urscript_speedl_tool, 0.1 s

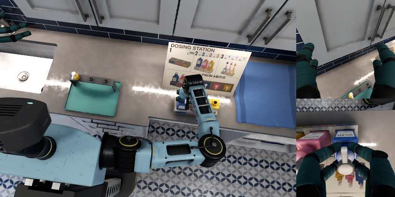R 196 1051 356, 0 100 0, -99 0 15, 10, tips 18 -14 130, 19 12 130, -19 13 131, -19 -12 130. L -462 599 489, 59 24 77, 79 0 -61, 112, tips 19 66 131, 19 -66 131, -19 -66 131, -19 66 131. Base. Camera 1201, 0 95 32, 100 0 0

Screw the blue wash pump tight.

speedl(in_tool([0.000, 0.000, 0.000, 0.00, 0.00, 0.00]), a=5) # right
rq_move(233) # right
set_thumb([0.000, -0.031, 0.010]) # right
set_index([0.000, 0.030, 0.010]) # right
set_middle([0.000, 0.041, 0.011]) # right
set_ring([0.000, -0.030, 0.010]) # right
speedl(in_tool([0.000, 0.000, 0.000, 0.00, 0.00, 0.00]), a=5) # left
rq_move(0) # left
set_thumb([0.000, 0.000, 0.000]) # left
set_index([0.000, 0.000, 0.000]) # left
set_middle([0.000, 0.000, 0.000]) # left
set_ring([0.000, 0.000, 0.000]) # left
set_base([0.000, 0.000, 0.00])
